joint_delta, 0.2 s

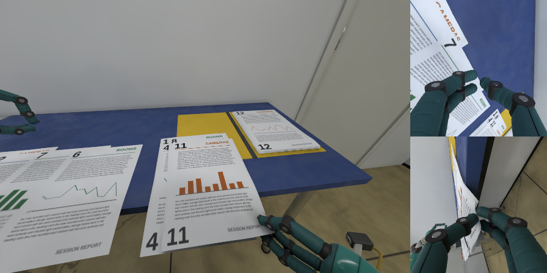R joints -9 43 -36 116 -11 -2 -149, 315 -120 744, 71 63 -32, -23 -22 -95, 0, tips 0 -9 146, 12 5 147, -12 6 148. L joints 32 87 -35 96 -90 44 -5, 503 458 868, 47 -18 -86, 81 -29 51, 3, tips 0 11 145, 12 -10 147, -12 -9 147. Torso joints 473. Base. Head 0 35. Camera 196 0 1042, 82 0 -57, 0 -100 0

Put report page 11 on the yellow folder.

Rt500505499i500495499m500495499 L500500500500500500500501t500500500i500500501m500500500 B500500500
